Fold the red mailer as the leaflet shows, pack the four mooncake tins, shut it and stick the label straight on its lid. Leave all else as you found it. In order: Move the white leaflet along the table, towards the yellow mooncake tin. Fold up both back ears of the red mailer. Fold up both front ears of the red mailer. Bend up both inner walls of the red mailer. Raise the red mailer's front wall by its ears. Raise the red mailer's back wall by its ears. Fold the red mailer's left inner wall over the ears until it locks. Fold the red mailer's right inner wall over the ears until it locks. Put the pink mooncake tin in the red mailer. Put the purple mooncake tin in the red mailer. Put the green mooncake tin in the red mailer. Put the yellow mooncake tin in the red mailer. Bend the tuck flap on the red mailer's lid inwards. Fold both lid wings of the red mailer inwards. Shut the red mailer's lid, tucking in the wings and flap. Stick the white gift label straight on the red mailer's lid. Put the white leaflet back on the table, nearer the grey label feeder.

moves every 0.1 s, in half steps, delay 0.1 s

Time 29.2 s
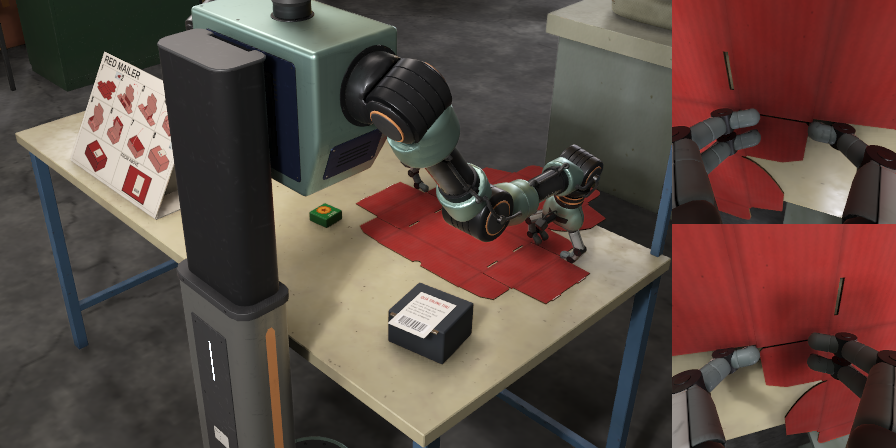C532 R613760639492597522436478573044t500468630i512530630m488530630e560693573 L557760703521597489435522573044t500531630i512470630m488470631e484693658

R519500510491500486500t500501500 L510500515515498506500
R534500516487502475500 L519500529526498509500
R526502512491500479500 L514502523521498506500
R505504503496500493500 L505504506
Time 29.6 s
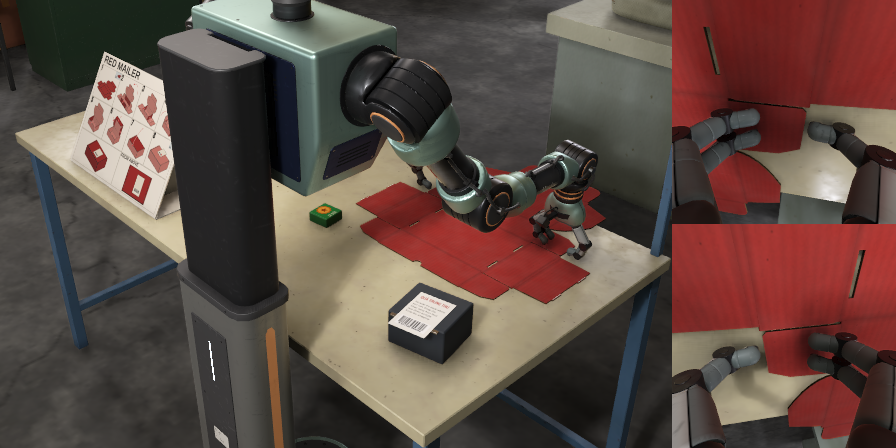C532 R618761641503599516434490575044t500469630i512530630m488530630e560691577 L560761707517599501434511574044t500531630i512470630m488470631e488692657

R494500505 L502502493503500500500
R488498507 L507500486
R489498509 L510500487
R491498508 L507500489
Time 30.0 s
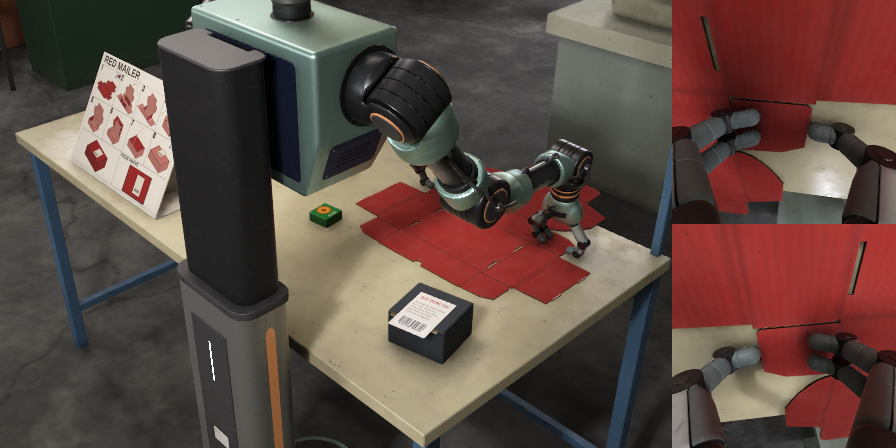C532 R617761643504599515434491575044t500469630i512530630m488530630e559690578 L562761706516599503434509574044t500531630i512470630m488470631e489691656

L504498492
R494494505 L502494493
R494480502507500505500t500503499 L502482493493500495500t500497499
R493466504512500511500 L502466493488500489500
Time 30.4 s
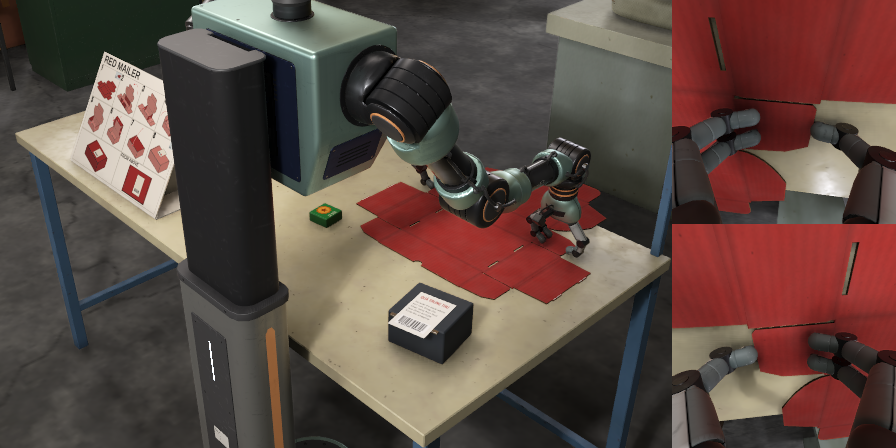C532 R617760644504599515434491575047t500466631i512530630m488530630e559690579 L562760705516599503434509574047t500534631i512470630m488470631e490691655

R491460505513500513500t500505498 L504458492487500487500t500495498
R489458509516500513500t500506498 L507458489487500487500t500494498
R486462512516500513500t500507498 L510460487487500487500t500493498
R483464514514500514500t500508498 L514462483484502487500t500492498
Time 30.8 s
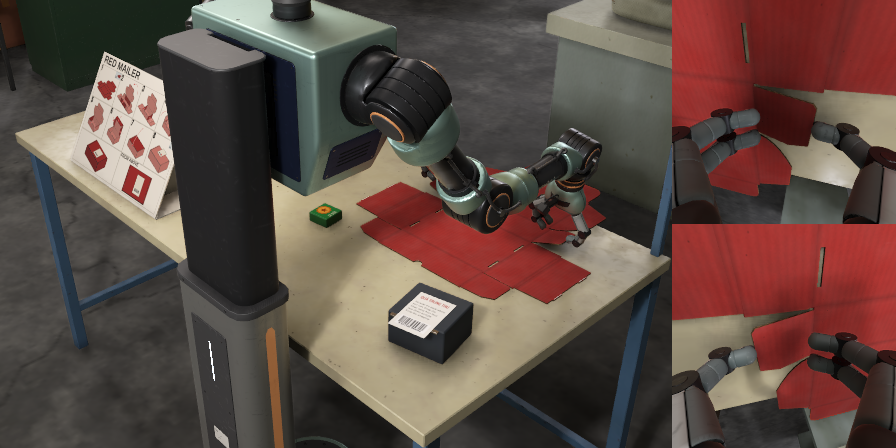C532 R616752645496597525435478573047t500465630i512530630m488530630e560691576 L563752704524597494435521573047t500535630i512470630m488470631e487692657

R479466518514500514500 L516466479484502487500t500492498
R477470522514500514500t500507498 L519470476484500487500
R475476523514500514500t500506499 L521474472484500487500t500494499
R475480523514500514500t500504501 L521478472484500487500t500496501
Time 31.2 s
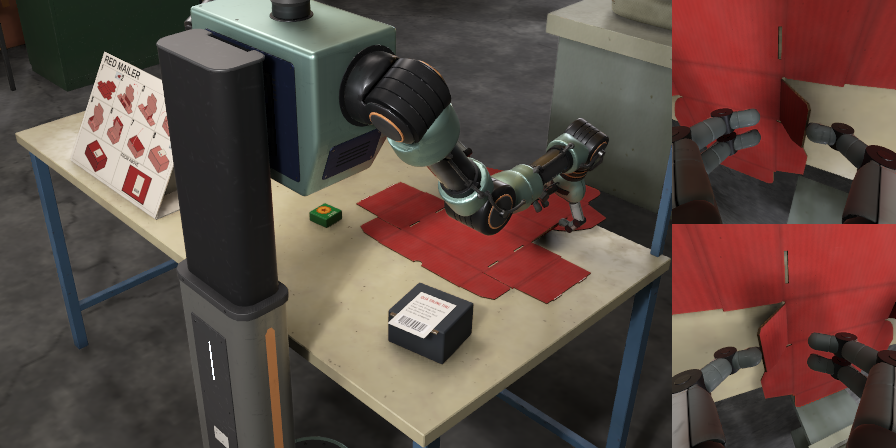C532 R613745648489594533437467571042t500471627i512530630m488530630e561691575 L566745701532594486437532571042t500529627i512470630m488470631e486692659

R474482525513500513500t500501502 L523482471487500487500t500499502
R472486526512500511500t500499503 L524486470488500489500t500501503
R471492527512500511500t500497503 L524492470488500489500t500503503
R471498527511500509500t500496503 L524498470488500489500t500504503
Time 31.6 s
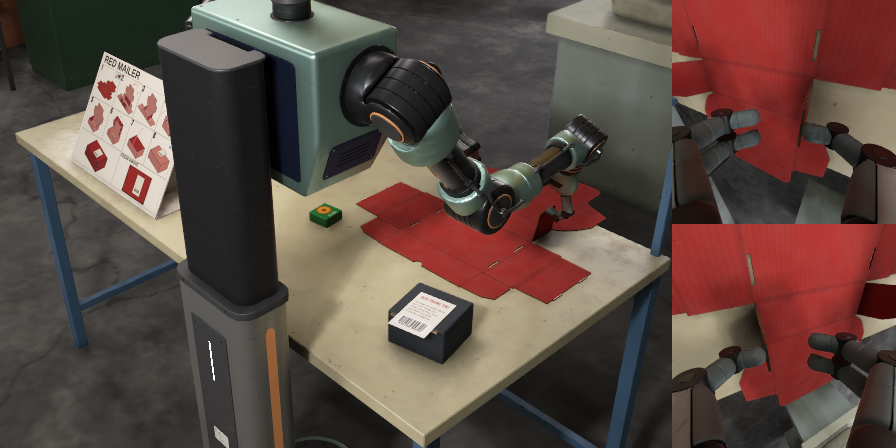C532 R608741654481588543441455567038t500475627i512530630m488530630e561691575 L572741695540589476441545567038t500525627i512470630m488470631e487692658

R472506526511500509500t500495503 L524506470489500491500t500505503
R471512527512500511500t500494503 L524512470489500491500t500506503
R473514527511500509500t500495502 L525512471489500491500t500504501
R475516523509500508500 L521514472491500492500
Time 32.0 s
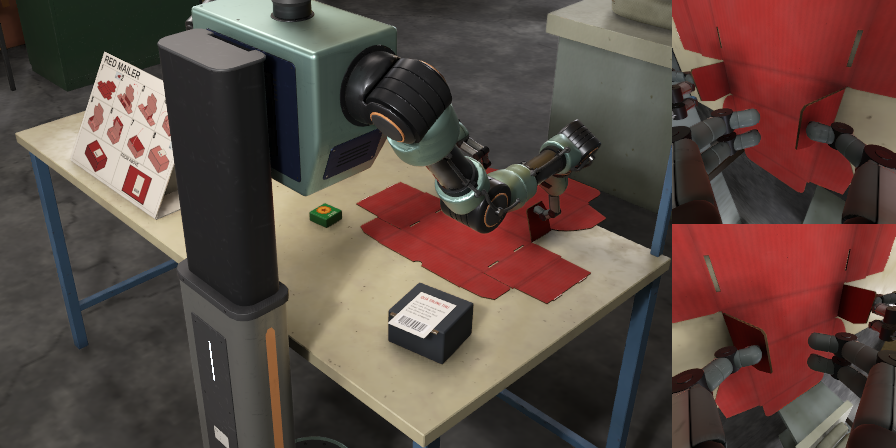C532 R602742661475583549445446563043t500470630i512530630m488530630e559691576 L577743688546583469444554563043t500530630i512470630m488470631e488692656

R475520521508500506500 L518520475494500492500t500502500
R479526518507500505500 L516526479495500494500
R483530517505500503500t500499499 L513530481495500494500
R487532513504500505500t500500499 L511530485495500494500
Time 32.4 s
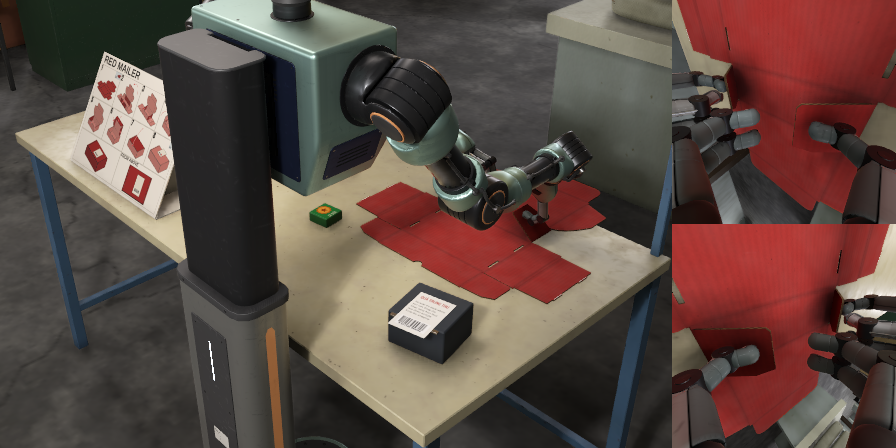C532 R598747665471580553447441560045t500468631i512530630m488530630e558691578 L581747684549580466446559560045t500532630i512470630m488470631e489691655

R489528509504500505500 L508530488
R493520504504500502500 L505522493497500497500
R496508501t500501499 L502508496t500500499
R498496501500500500500 L497498500500500500500t500499500
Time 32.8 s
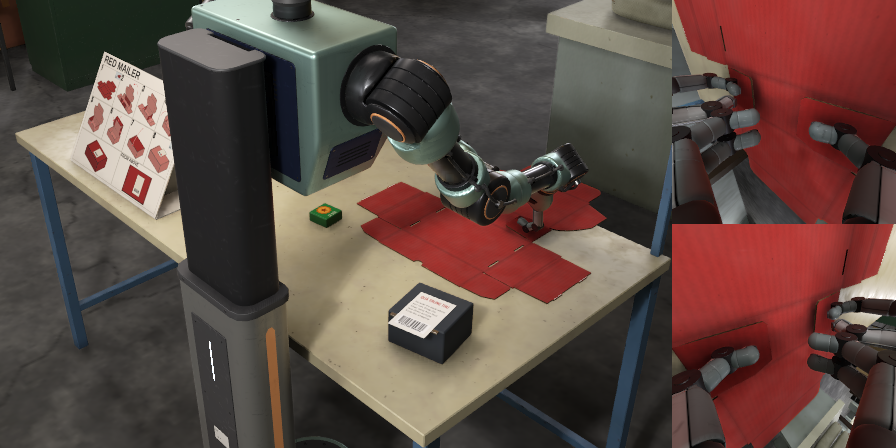C532 R596752667470577555448438559045t500468630i512530630m488530630e559689580 L584753682552577463448562559045t500532630i512470630m488470631e491690656

R510478494493500495500 L493478511506500508500
R524458482487500487500 L485458526513500513500
R531456466480500483500 L470456536518500516500
R528466453479500484500 L456466534518500519500
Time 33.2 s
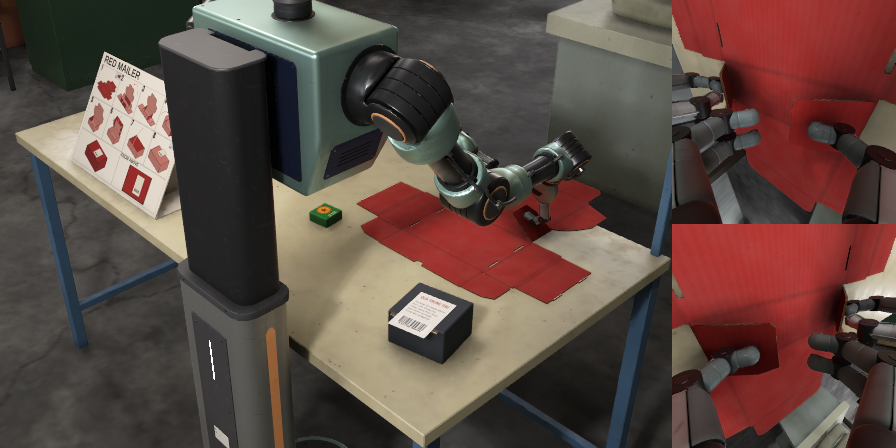C532 R600747665474583550445445563044t500468629i512530630m488530630e559690580 L581748686546583469445555563044t500531630i512470630m488470631e491690656

R508464444484496493500 L445464512510502515500
R484458438487494500500 L437458490500504513500
R469462432490496503500 L430462475497506513500
R464474429490496503500 L426472471499506511500
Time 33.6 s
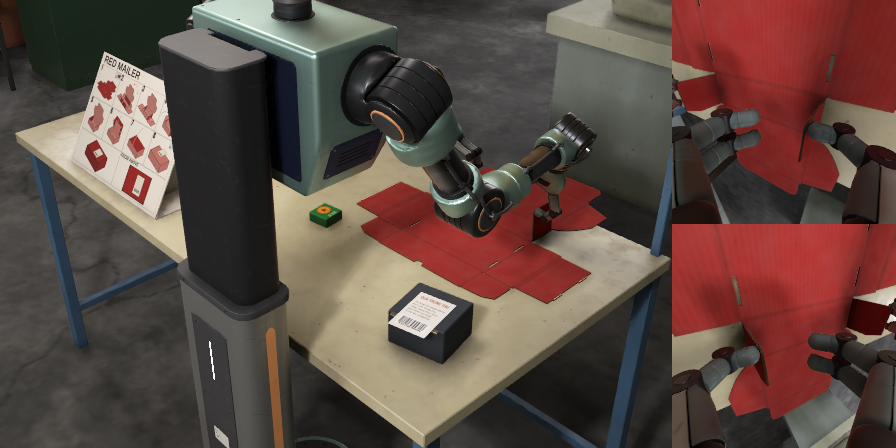C532 R600740652477589539441456567044t500468629i512530630m488530630e556693576 L569740688536589473440544567044t500531630i512470630m488470631e487694653

R460496421487496500500 L416498468502504512500
R459520414486498496500 L411522468506502513500
R458532412486498493500 L408532468509502514500
R458534410486498493500 L405534467509502514500
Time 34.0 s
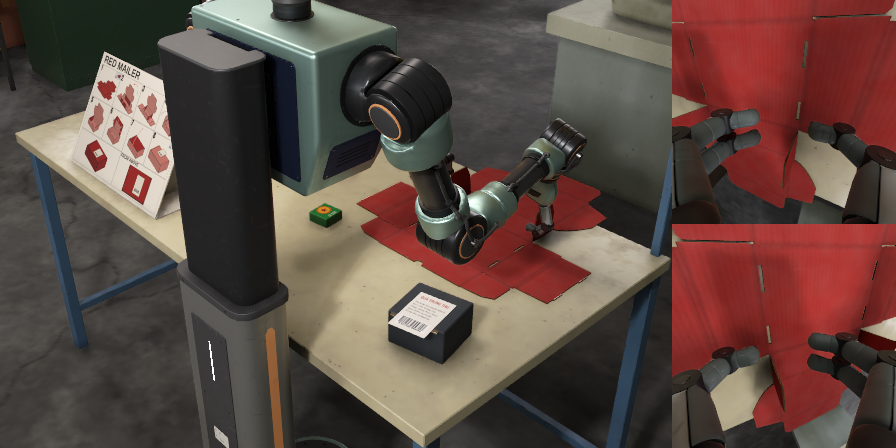C532 R592741635478593530439463570044t500468629i512530630m488530630e548701566 L550741681528593475438537569044t500531630i512470630m488470631e477701646

R457536408486498493500 L405536467509502514500
R458536410485498492500 L406536469509500514500
R458536410485498492500 L406536469509500514500
R461532416486498493500 L412534469507502512500
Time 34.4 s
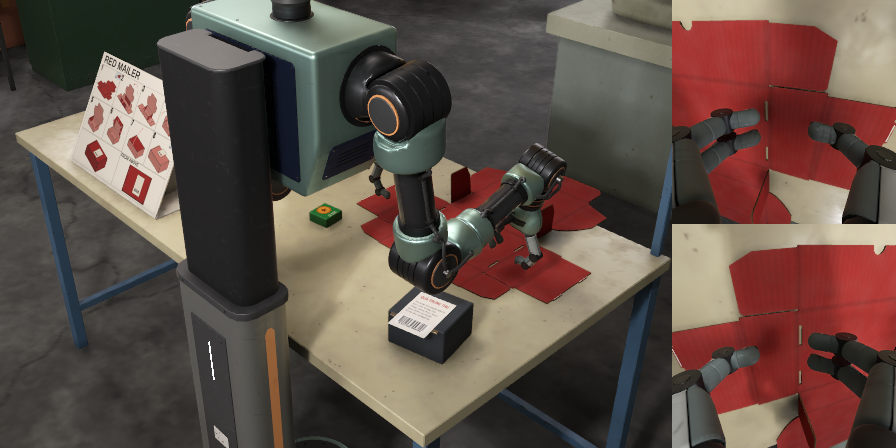C532 R583749615483596520436474572044t500468629i512530630m488530630e535707554 L530749675518597482435526572044t500531630i512470630m488470631e462707635

R476520447492500496500 L445520481505502506500
R493506482 L482504494
R500500500
L503500500
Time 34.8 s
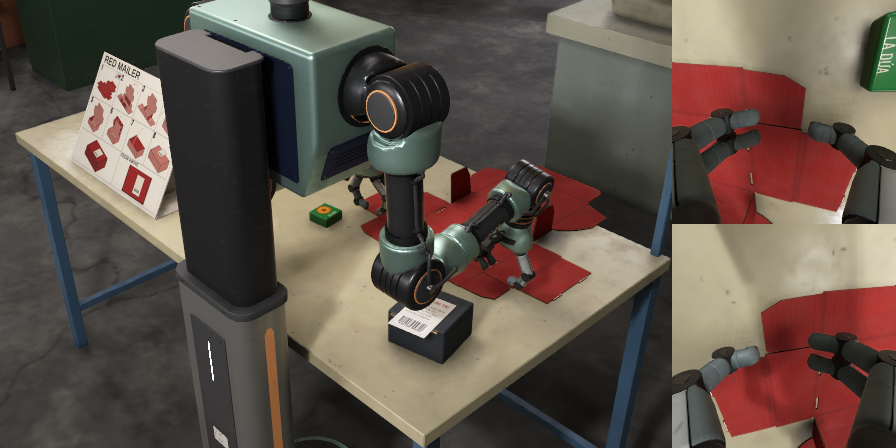C532 R579752605486598516435479573044t500468629i512530630m488530630e528708545 L520753672515598485435521573044t500531630i512470630m488470631e453708628

hold
hold
L497498497
R496498498 L497498497
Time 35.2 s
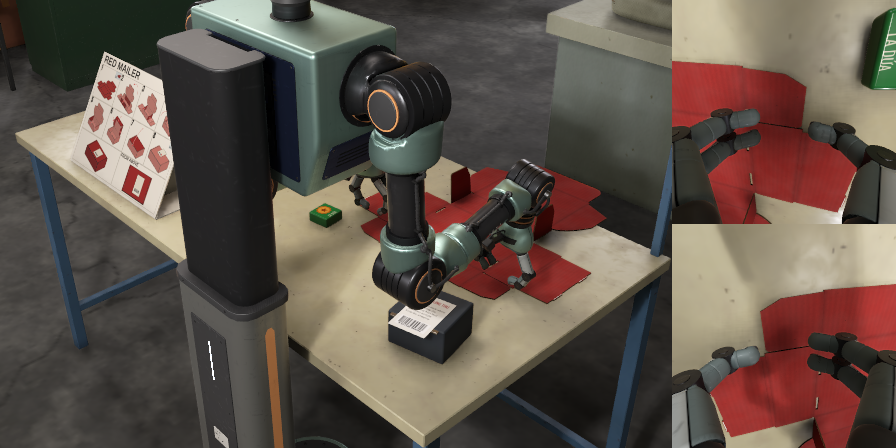C532 R579752606486598516435479573044t500468629i512530630m488530630e528708545 L520753672514598485435521573044t500531630i512470630m488470631e453708628

hold
R497498500
hold
hold
R502512499 L499512498
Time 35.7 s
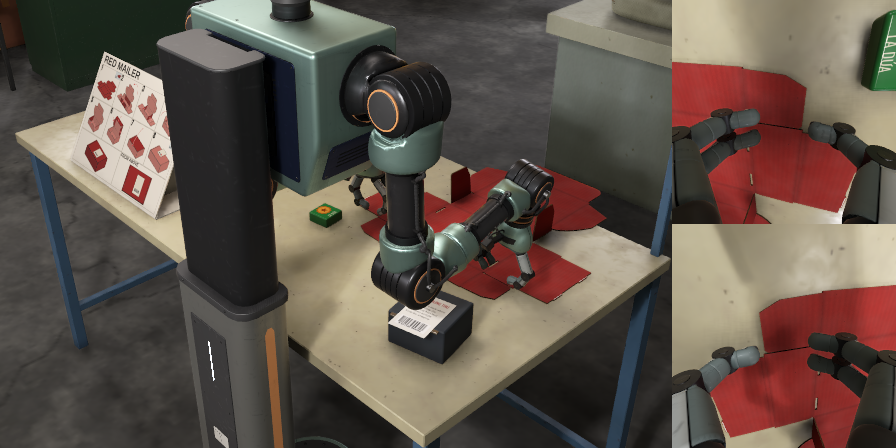C532 R578752606485598516435479573044t500468629i512530630m488530630e528708545 L520753672514598484435521573044t500531630i512470630m488470631e453708628

R502526499 L500526500500500503500
R502532499500500497500 L501530502
R502530499 L503526500
R500520500 L500520500
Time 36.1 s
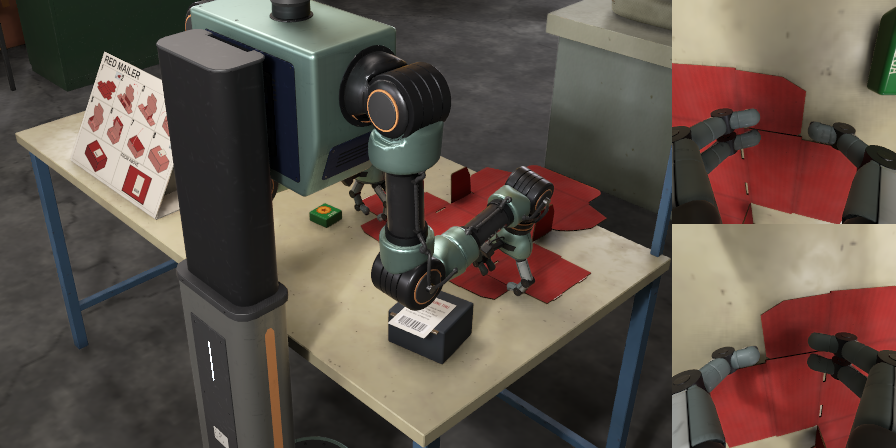C532 R579757606486598516435479573044t500468629i512530630m488530630e527708545 L520757672513598484435521573044t500531630i512470630m488470631e454708628

R498508501 L500510497
R494504505 L504504492
R491500508 L508500488
R489498509 L508500488
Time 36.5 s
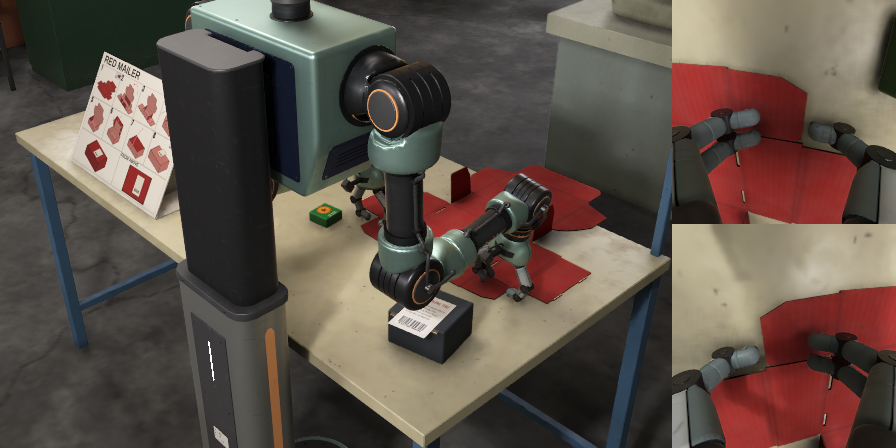C532 R579760606486598516435479573044t500468629i512530630m488530630e527708545 L521760671513598484435520573044t500531630i512470630m488470631e454708627

R491498508 L508500491
R494498505t500501500 L505498493t500499500
R495494504501500502500t500503500 L503494495497500497500
R495480504508498506500t500504500 L503482495494500492500
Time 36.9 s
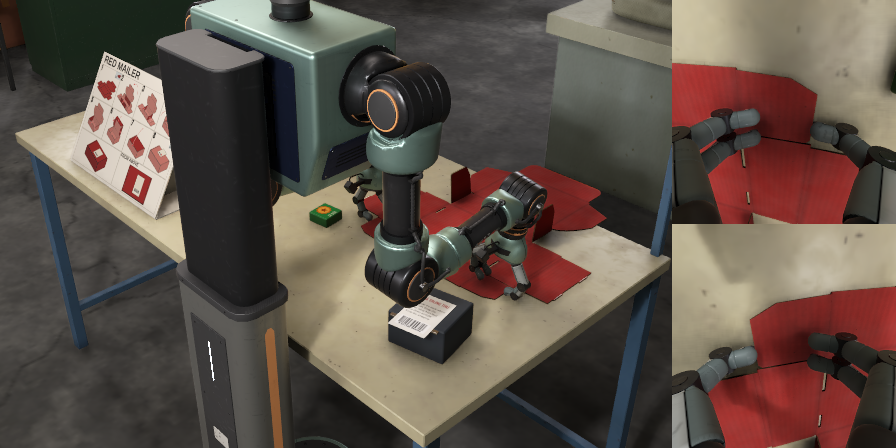C532 R577760608487598515435480573047t500466629i512530630m488530630e525708547 L522760670513598485435520573046t500534630i512470630m488470631e456708626

R495466504513498513500t500505499 L503466495487500487500t500495499
R491458505516500516500t500506499 L504458492483500486500
R489458509517500514500t500507498 L507458489483500486500t500493498
R486462512517500514500t500508498 L511460485482500484500t500492498
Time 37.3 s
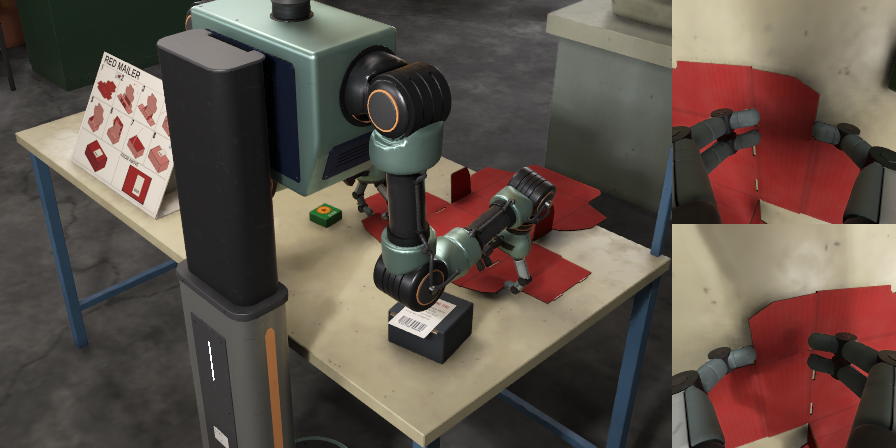C532 R577754608480595522436470571048t500465630i512530630m488530630e529708543 L523754669519595478436530571048t500536631i512470630m488470631e452708630

R484464516518500516500t500509498 L514464483483500483500t500491498
R480468519517500517500t500509499 L516468479483500483500t500491498
R478472521517500517500t500508500 L519470476482500484500t500492499
R477476522517500517500 L522476474482500484500t500495501
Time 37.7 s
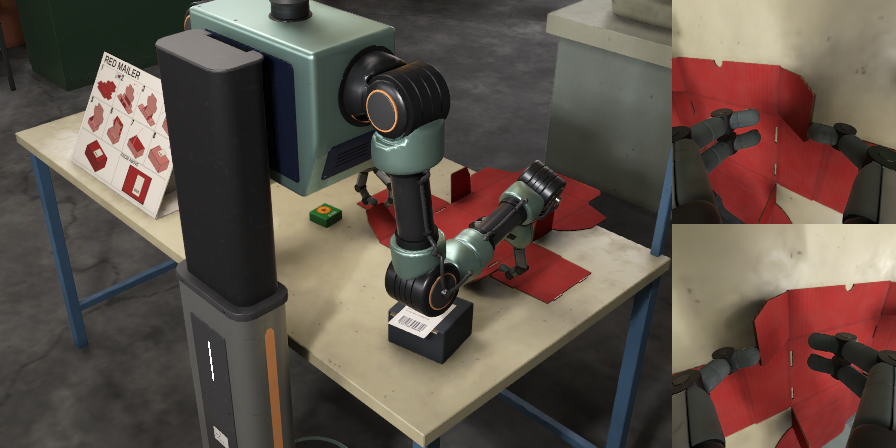C532 R574746611471590533440456567042t500471627i512530630m488530630e534708539 L525746667530590467440544567043t500530627i512470630m488470631e449708635

R476478525517500514500t500501502 L522478474483500486500
R475482526516500513500t500498503 L521482472485500489500t500501503
R472486529513500513500t500496503 L524486470487500487500t500504504
R471494527512500511500t500495503 L524492470487500487500t500505503
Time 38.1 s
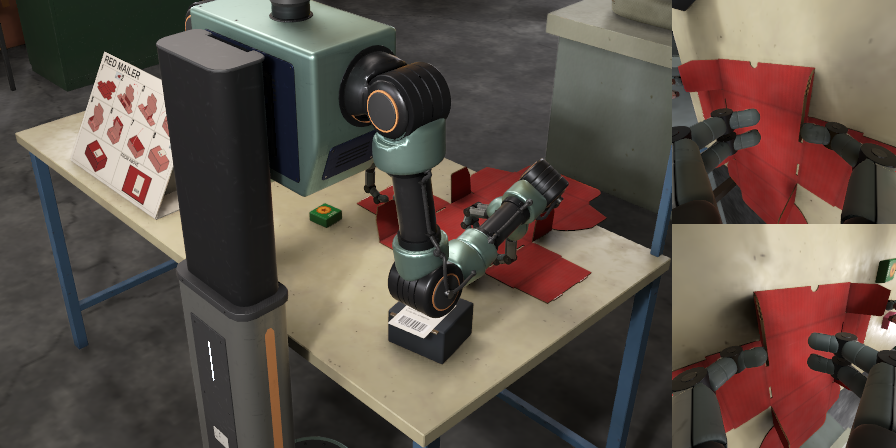C532 R570741616463583542445444562037t500476627i512530630m488530630e534708539 L529741662537583458444556562037t500524627i512470630m488470631e449708635

R471500527512500511500t500494503 L524500470488500489500t500506503
R472508529512500511500t500494503 L524508470488500489500t500506502
R473510527512500511500t500496501 L526510468488500489500t500504501
R474514525512500511500t500497501 L524514472489500491500
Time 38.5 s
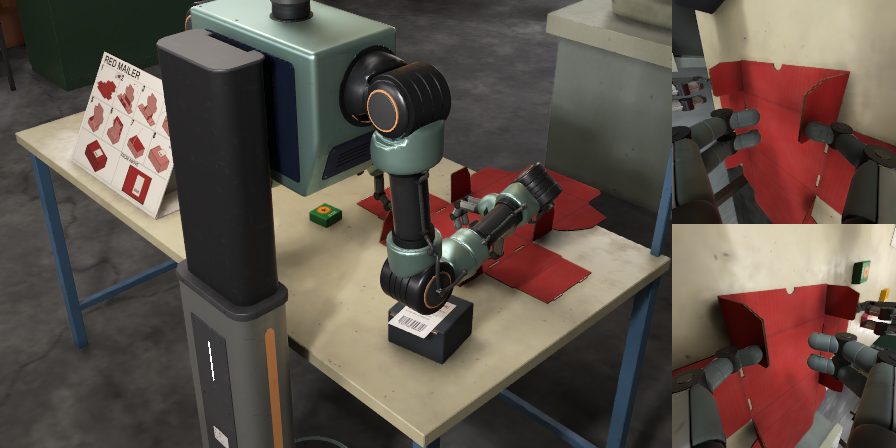C532 R564741623456575550450434556043t500470630i512530630m488530630e531708542 L536741655544575450450566555043t500530630i512470630m488470631e451708632

R477520522509500508500t500498500 L521520475491500492500t500502500
R478526521507500505500 L519524476494500492500
R481530518505500503500 L515530480496500495500
R484532516505500503500 L511534485496500495500
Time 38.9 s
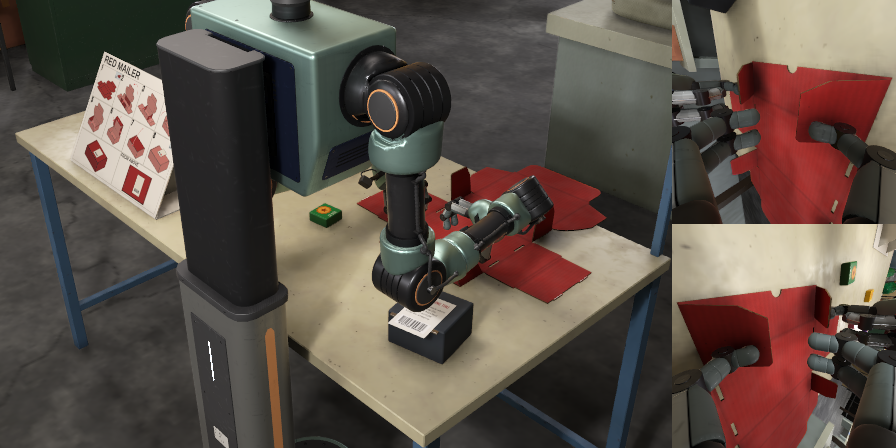C532 R559745628452568554455427551045t500467631i512530630m488530630e528708544 L541745649549568445454573551045t500532630i512470630m488470631e453708628

R488532510507500505500t500500499 L510532487493500495500
R492524506 L506524492t500500499
R496512501t500501499 L501512494
R493500498495500497500 L498500491505500503500t500501500
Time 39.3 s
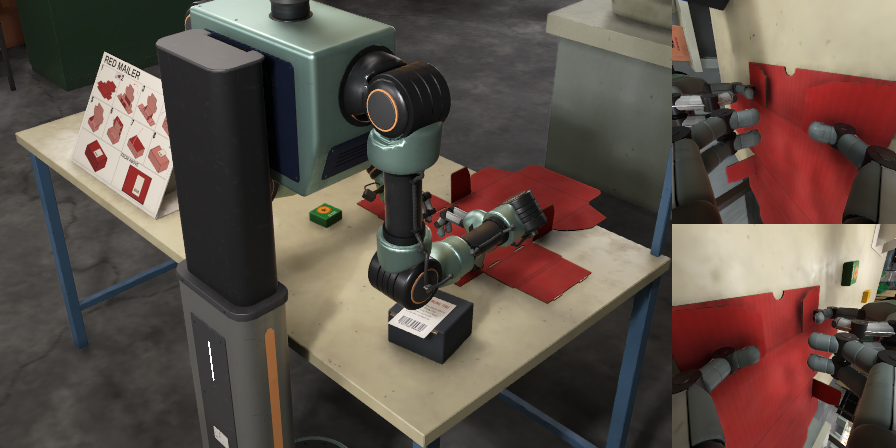C532 R557750631450566557456424549044t500469629i512530630m488530630e527708545 L543750647550565443456576549044t500531629i512470630m488470631e454708628

R494484492488500492500t500499501 L492484494512500511500t500501501
R510466478483500486500 L479466512516500516500
R527458464480500483500 L466458531517500517500
R542460470482502481500 L473462546521500516500
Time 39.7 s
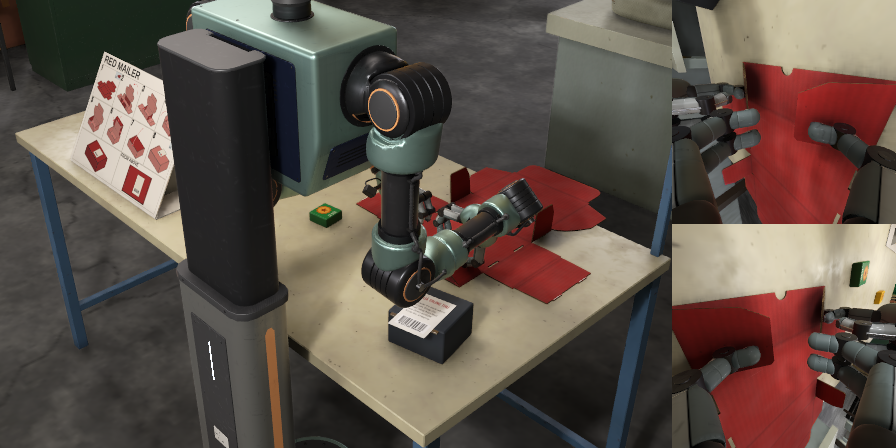C532 R557748629455574551451432555044t500469629i512530630m488530630e524708547 L541748648545574449451568555044t500532629i512470630m488470631e455708624

R554464484482502479500 L489464556523498515500
R565464503482502479500 L511464563524496516500t500499500
R568466516482504479500 L522466567524498516500
R576484504482502479500 L510484575521498516500
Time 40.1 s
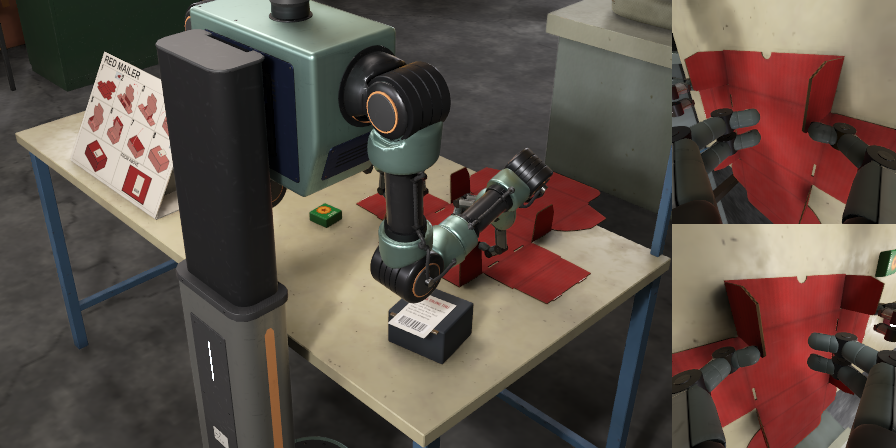C532 R569740625468586540443449564044t500469630i512530630m488530630e529708551 L538740659536586463443551564044t500532629i512470630m488470631e460707628

R578508482482500481500 L490510581520500517500
R580528465482500484500 L471528584518500519500
R582536458480500485500 L465534586517500517500
R587540454479500484500 L463540590518500519500
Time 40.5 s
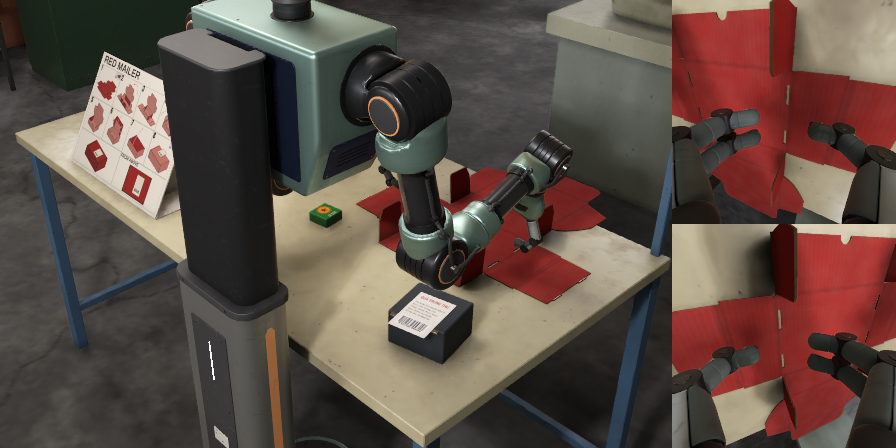C532 R587741622480594528437466570044t500469630i512530630m488530630e540706555 L537741678524594477437533570044t500531629i512470630m488470631e465706640

R586538457479498484500 L465540589518502519500
R588540455479498484500 L465540589517502520500
R579536457481500487500 L467536582515500518500
R549522472488500492500 L478522552512500511500
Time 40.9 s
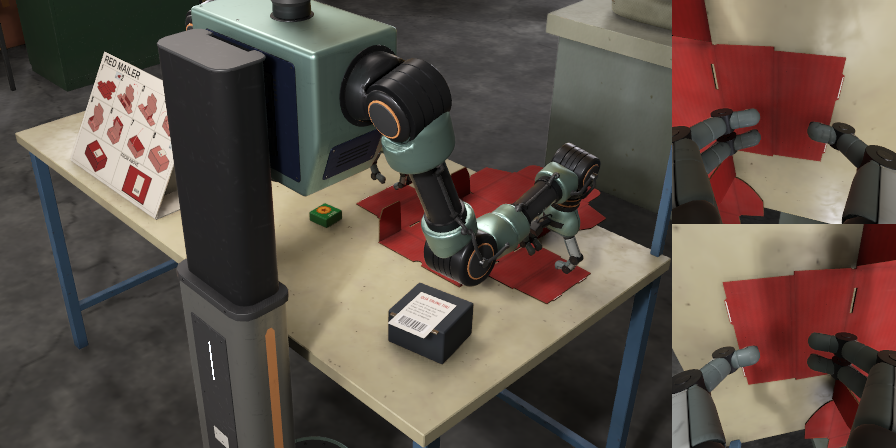C532 R606750612491599512434485574044t500469630i512530630m488530630e552703553 L530751698510599489434515574044t500531629i512470630m488470631e465703652

R514504491496500495500 L492506515
hold
R496498498
R497504500 L499502498
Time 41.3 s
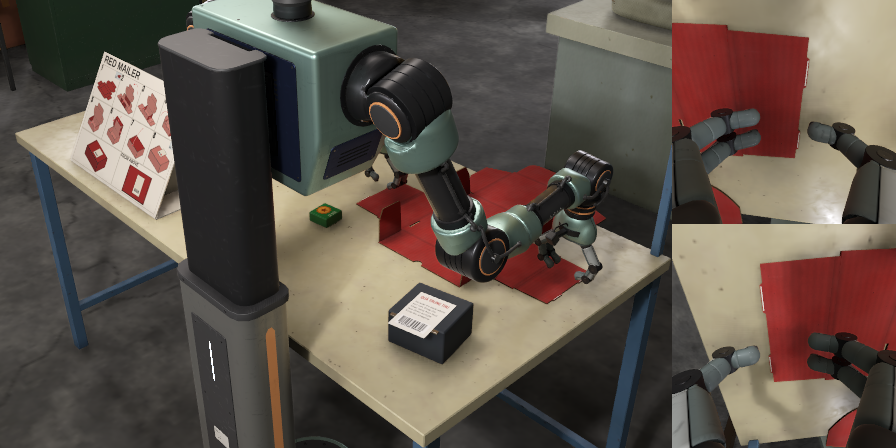C532 R613753608494600506434492574044t500468630i512530630m488530630e555702553 L527754705505600494434508574044t500531629i512470630m488470631e465702655

R499526498 L499524496
R497546500 L498544494499500498500
R496536498 L498536494
R496516498 L499516496
